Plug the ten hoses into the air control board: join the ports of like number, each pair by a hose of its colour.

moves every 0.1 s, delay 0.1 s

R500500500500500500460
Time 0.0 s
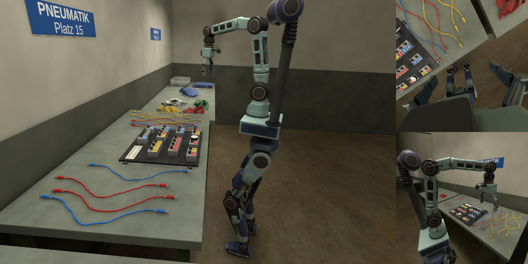C523 R522555644500600500539500592138e586478584

R499504500500499499460
R498510501500499497460
R495520501499497493460
R492531502499495489460
R489542503499494485460
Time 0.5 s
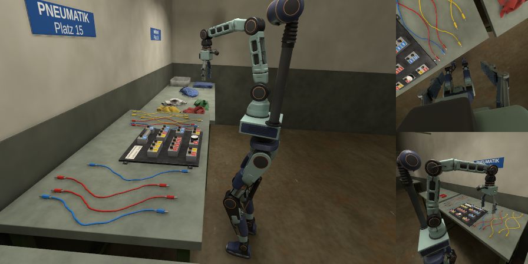C523 R520564644510600499535498594091e577480587

R487549503498493484460
R487553503498493483460
R488554503498493482466
R488554503497493482500
R488553503496493483500
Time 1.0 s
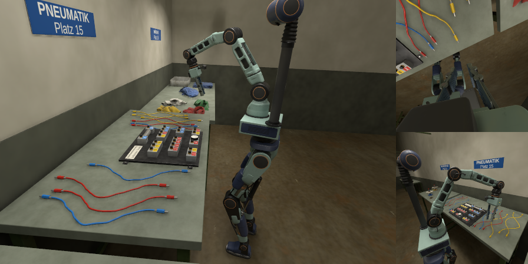C523 R514589646539592497522494597027e554492596

R488553504496494483500
R488553503496494483500
R490550503496494485500
R493544502496495488500
R496535501497497492500
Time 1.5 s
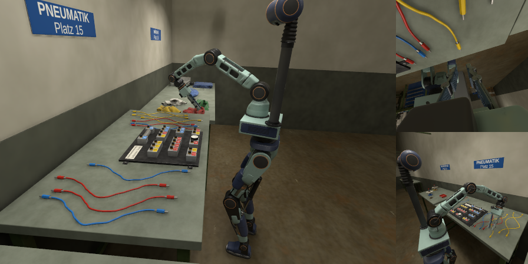C523 R508617648566575495509498600027e528523606

R498526501499499496500
R499515501500499499500
R500508500
R500504500
hold
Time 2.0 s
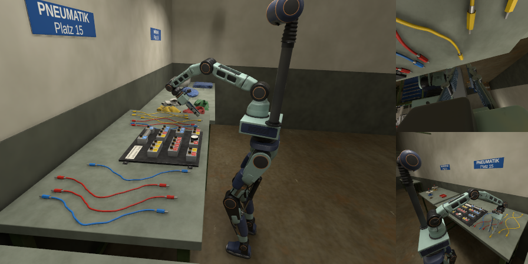C523 R507628648571571495507500600027e522537609

R500500500
hold
hold
R501502500
R503506501
R506512501
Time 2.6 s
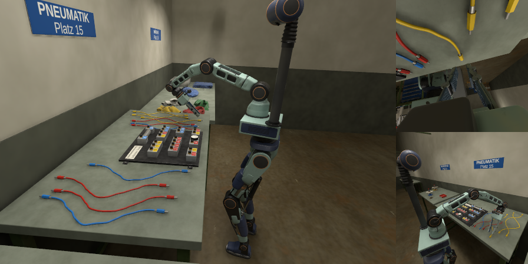C523 R507629648570571495507500600027e522537609

R507516502500499501500
R505517501
R503515500
R501512500
R500507500
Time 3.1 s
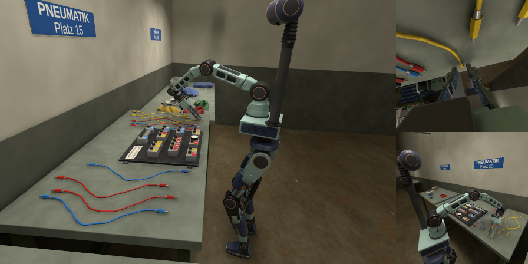C523 R510637649570571496506500600027e521540610

R499504500
hold
hold
R500500500500500500472
hold
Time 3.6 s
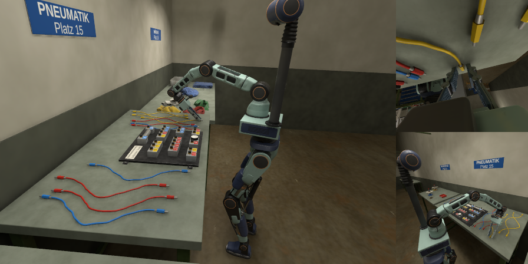C523 R510638649570571496506500600025e521541610

hold
hold
hold
hold
hold
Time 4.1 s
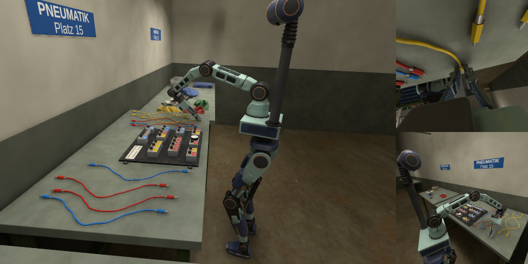C523 R510638649570571496506500600012e521541610

hold
R500493500500500501500
R499485499501500502500
R497475493503501505500
R494468486504502508500
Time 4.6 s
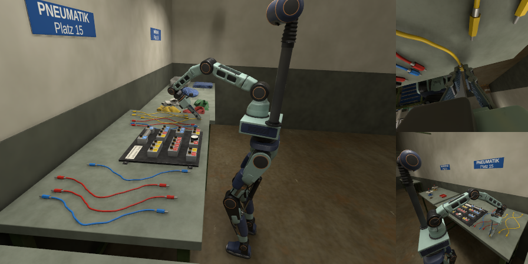C523 R509634648568573497506499600012e522537609

R488464474506502512500
R483466464508503515500
R478470455509504517500
R475473450509504518500
R474474448508504519500
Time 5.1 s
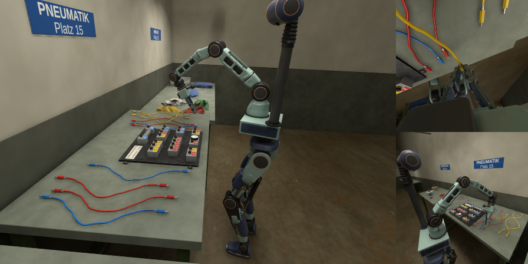C523 R500616630546588506514486598012e532510594

R474475449507505519500
R475475449507505519500
R474476447507505519500
R474481447506505519500
R473486446506504520500
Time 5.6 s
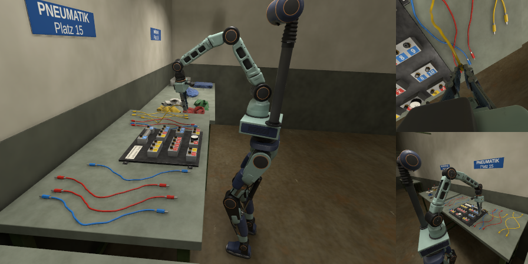C523 R484602599510598519530479593012e552490572

R472492444505504520500
R473496444505505520500
R472499443505505521500e511500466
R472500444505505521500
R472499444504504521500
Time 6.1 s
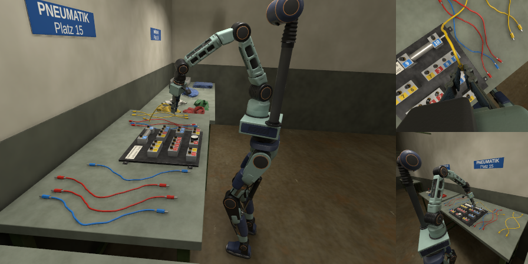C523 R470599572479593530544482588012e558488559

R472500444503504522500
R476505451503504521500
R481512460503503520500
R487521474503502517500
R493526486502502513500
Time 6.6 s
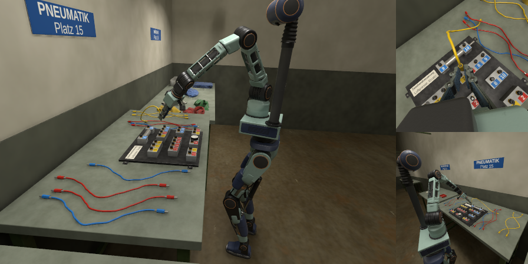C523 R456604545448576539556495583012e561498531

R497525495501501508500
R500520500500501504500
R500513502
R500508501
R500503501
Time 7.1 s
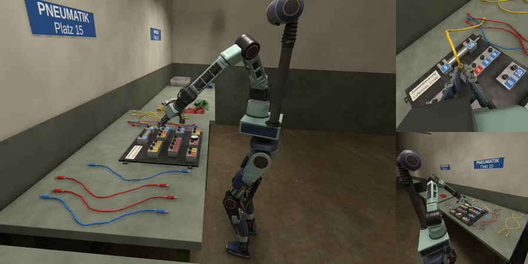C523 R455614543443571540557499582012e561506520

hold
hold
hold
R502506501501500502500
R503512501501500503500
R502512500
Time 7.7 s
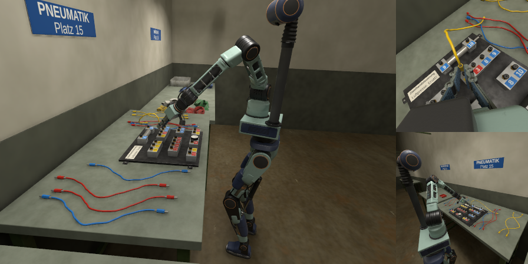C523 R456616544442570541557500582012e561507519

R500509500
R500507501
R500506500
R500505499
R500505500
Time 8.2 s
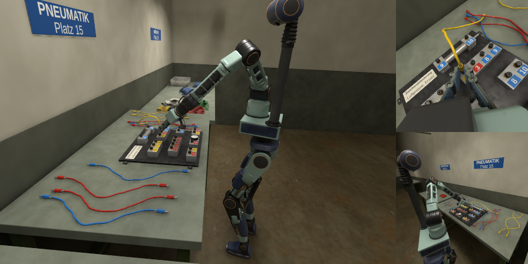C523 R456621544441570541557500582012e561512514

R500504501500500499500
R500505501
hold
hold
hold
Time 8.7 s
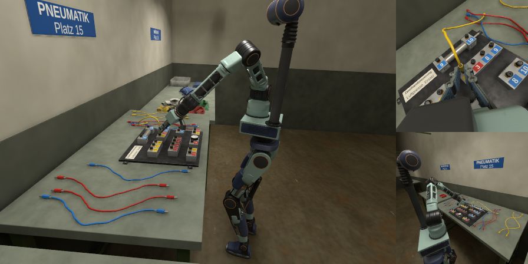C523 R456621544441570541557500582012e561512514

hold
R499508501
R499512501
R499514501499500498500
R499515501
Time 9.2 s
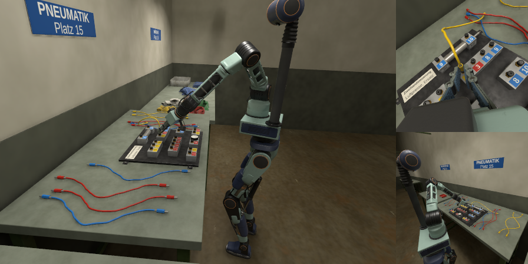C523 R456622544441569541557500582012e560514513

R499518501
R499520501499500497500
R499520501
R499521501
hold
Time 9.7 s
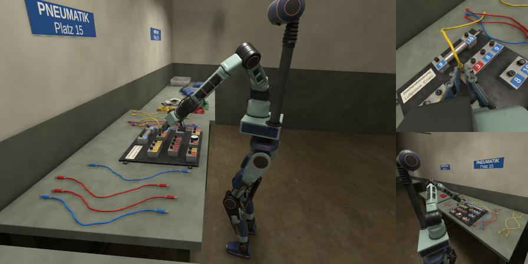C523 R456623544440569541557501582012e560515512

R500517501
R500510501499499497500
R500502500500499498500
R500499500500500499500
R500496500
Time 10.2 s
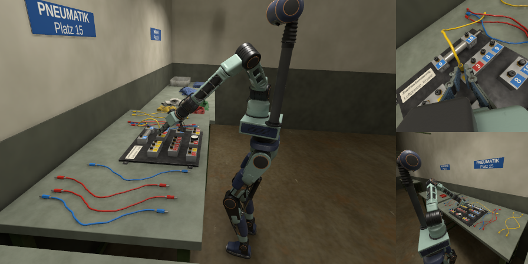C523 R456624544440569541557500582012e561515511

hold
hold
R501496500500500501516
hold
hold
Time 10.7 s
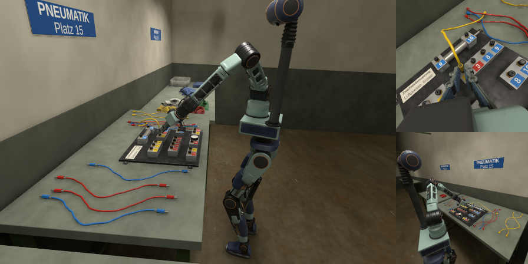C523 R455623544440569541557500582016e561514512

hold
hold
R500501500
hold
hold
R504495497501500499494
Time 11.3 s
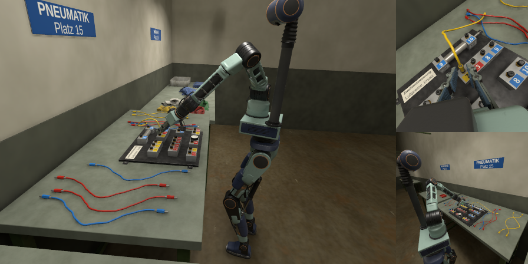C523 R456622544440569541557500582028e561514512

R508487495501500498500
R511475492501499495500
R512464492501498491500
R511454495502497485500
R510451501503496479500
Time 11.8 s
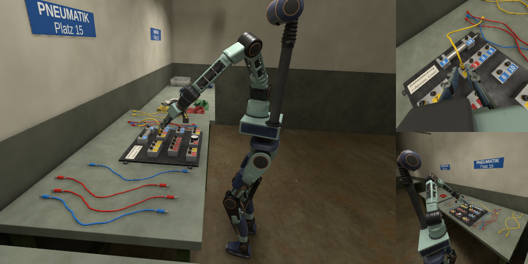C523 R461610540447574541555493583022e564503521

R510457514503495475500
R511468529503494473500
R514482543502493472500
R518493553500493471500
R520498559499493471500
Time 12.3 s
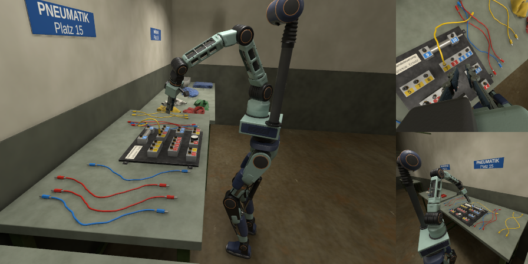C523 R468592554482590540535468588022e558492546

R521499562499493471500
R521501561498492472500
R521504561497492472500
R519511558496493472500
R517519553495493472500
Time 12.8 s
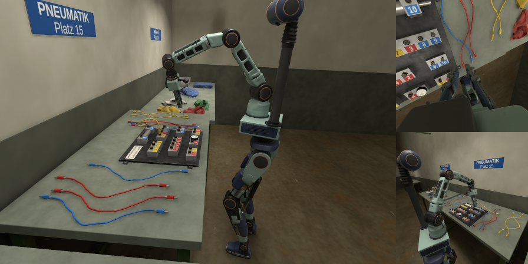C523 R480592587525590535502464593022e546496561

R516530549494493473500
R515538546494493473500
R513543541493494474500
R513546539492495475500
R511543533493496479500
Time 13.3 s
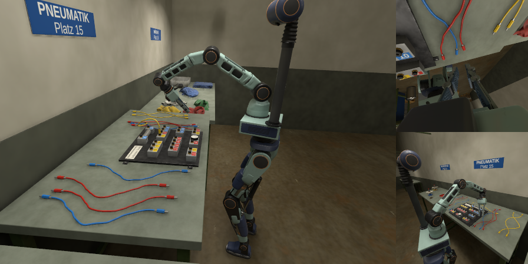C523 R489614614566570527475486596022e520526578

R509540526494496483500
R505532516496497489500
R502524508498499494500
R501515503499499498500
R500508501
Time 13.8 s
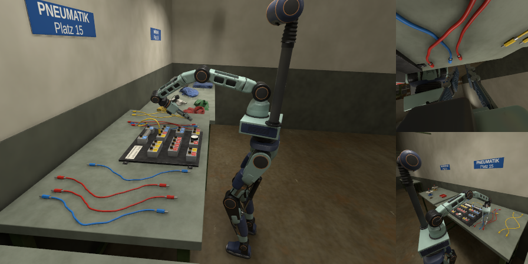C523 R492630622578557525470499595022e512548585

hold
hold
R500500500500500500500
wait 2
R504502501
R508505503
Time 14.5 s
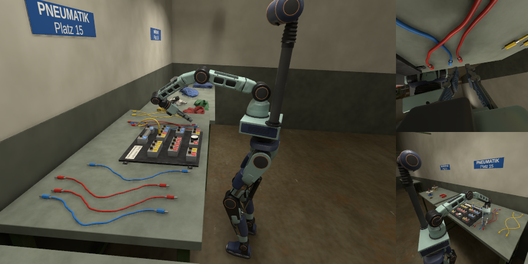C523 R492630622578558525470499595022e512548585

R511509505500501500500
R512511505499501500500
R509513503
R504512501
R501510500
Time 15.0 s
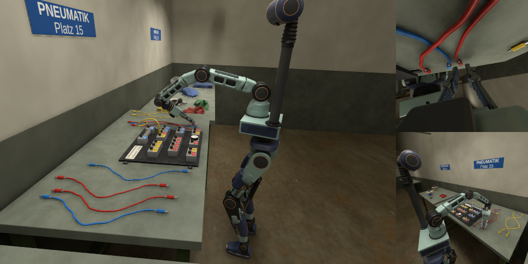C523 R498635624578558524471500596022e513546586

R500507500
hold
hold
hold
R500500500500500500478
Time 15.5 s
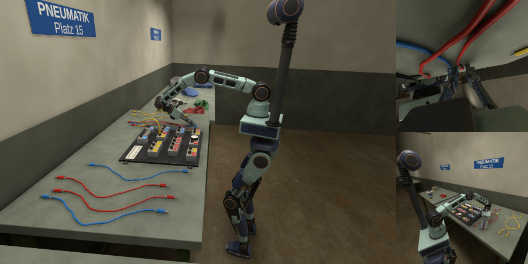C523 R498638624578558524471500596022e512548586

hold
hold
hold
hold
hold
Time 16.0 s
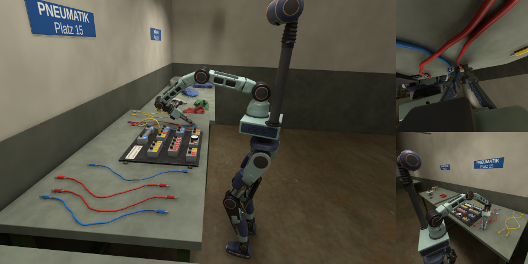C523 R498638624578558524471500596012e512548586

hold
hold
hold
hold
R500494500500500501500
R499485499499500502500
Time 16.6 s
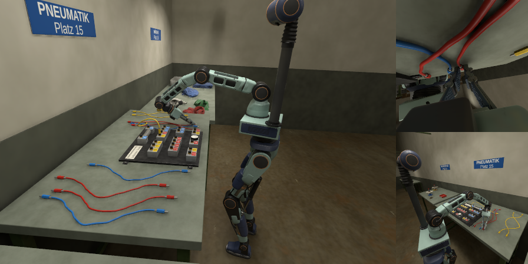C523 R498638624578558524471500596012e513547586

R498473496496499506500
R495463492492499509500
R491456485489499514500
R486452478486498517500
R484453473485497519500
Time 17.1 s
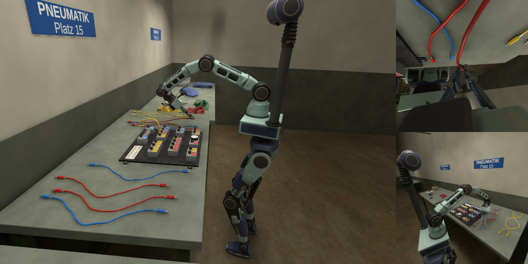C523 R495623620568571519468505595012e520527586

R480454469484497521500
R479455466484496522500
R478457465484496522500
R477466462485496523500
R474475459485495524500e534472496
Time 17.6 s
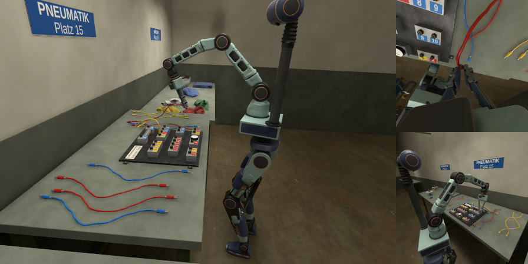C523 R485597603533595499457516589012e541499587

R471485454486495525500
R468493450486495525500
R467498449487495526500
R467499450487495526500
R471498454489496524500
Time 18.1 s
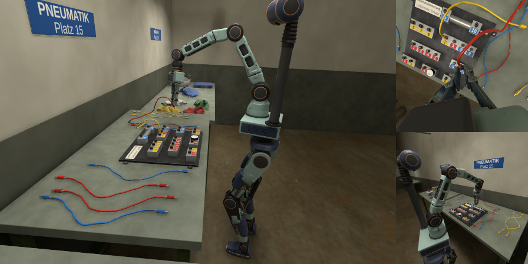C523 R468590578488596476441512580012e557488585

R475498461491497521500
R482498473493497515500
R489498484496498510500
R495499493
R499500497499500501500
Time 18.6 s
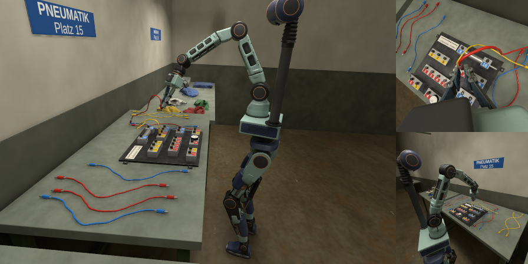C523 R456588560459583463434502575012e561486587

hold
hold
hold
hold
hold
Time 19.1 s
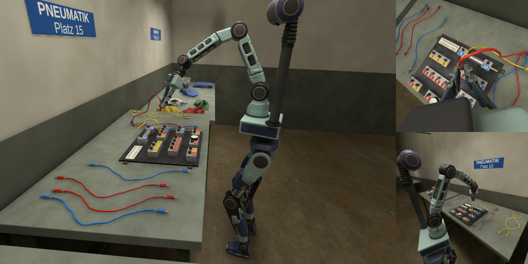C523 R456588560458583462434502575012e561486587

R499503501
R499508503500500501500
R498518504
R498528504
R499536502499500500500
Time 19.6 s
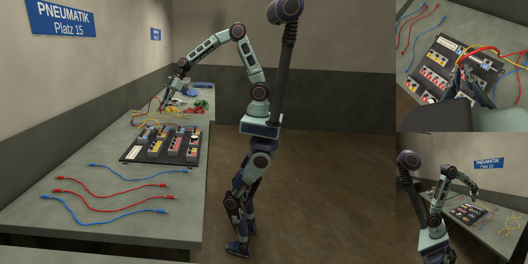C523 R455594561458582462434501575012e559488589

R500540501
R500536500
R501529499
R502521497
R502513496
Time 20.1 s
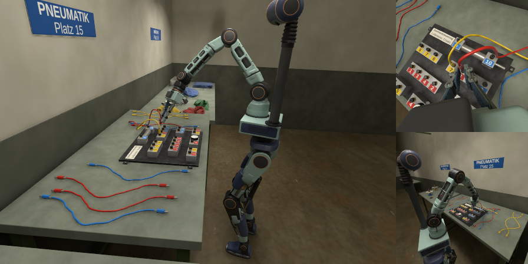C523 R455613561458582461434502575012e548496597

R501506496
R501502497
hold
hold
R500500500
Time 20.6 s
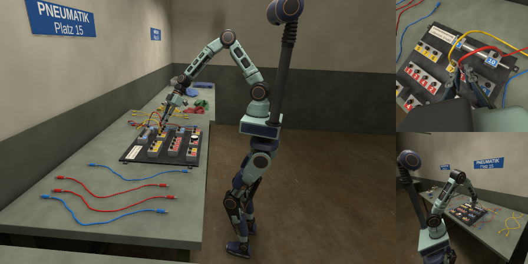C523 R455615559458582461434502575012e547497597

hold
R500501500
R501503502
R501505503499500501500
R501506503
R500507501
R500507500
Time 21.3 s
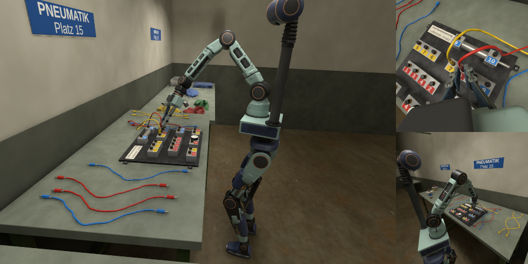C523 R456617560457581460434502575012e547498600

R500507500
R500505500
R500504500501500500500
R500505500
R500505500501500499500
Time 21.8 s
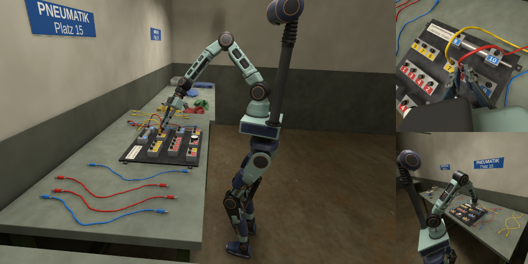C523 R456620560457581461434501575012e545500601

hold
R500504500
hold
hold
R500509500501500499500
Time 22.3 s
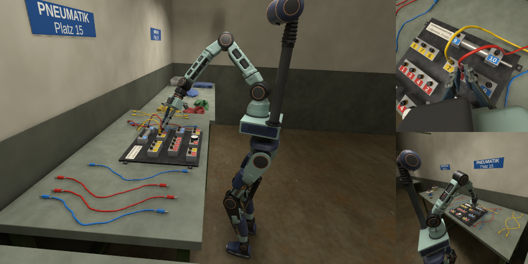C523 R456620560457581461434502575012e545500601

R500515500
R500517500501500498500
R500519500
R500519500
R500519500
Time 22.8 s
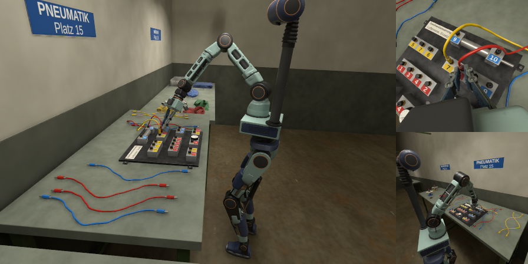C523 R456622560457581461434501575012e543502603

hold
hold
R500511500501500498500
R500504500
R500500500500500499500e501497493
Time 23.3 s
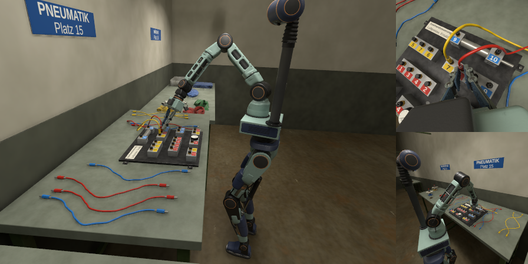C523 R456622560457581461434501575012e544502603

R500497500e502497495
Re501498498
hold
hold
hold
R501497501499500500516
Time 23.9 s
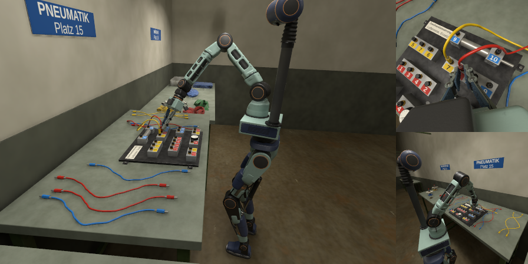C523 R456622560457581461434501575012e544502602

hold
R501499501
hold
hold
hold
